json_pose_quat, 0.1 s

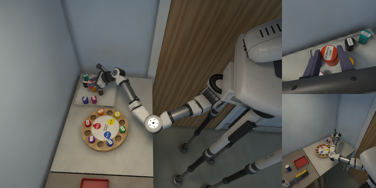R 969 61 135, 81 17 -56, 19 -98 -2, 35. Base. Camera 483 683 1029, 14 -59 -80, -94 -33 8
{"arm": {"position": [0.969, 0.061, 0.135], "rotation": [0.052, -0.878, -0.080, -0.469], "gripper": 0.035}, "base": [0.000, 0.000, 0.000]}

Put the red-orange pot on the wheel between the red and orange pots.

{"arm": {"position": [0.938, 0.116, 0.134], "rotation": [0.091, -0.869, -0.153, -0.463], "gripper": 0.026}}
